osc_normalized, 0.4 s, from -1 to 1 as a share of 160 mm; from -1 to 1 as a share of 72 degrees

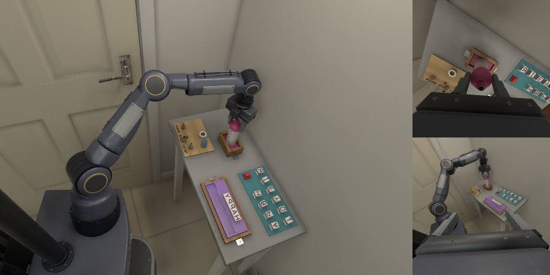R 344 -179 395, 21 86 -46, 94 -31 -14, 110. L 573 438 144, 0 0 -100, 67 -74 0, 49. Base. Camera 307 -240 944, 14 60 -79, 99 -8 11

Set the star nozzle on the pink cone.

[0.000, 0.000, 0.000, 0.000, 0.000, 0.000, -1.00, 0.002, 0.000, 0.030, -0.001, 0.002, 0.022, -0.06, 0.000, 0.000, 0.000]
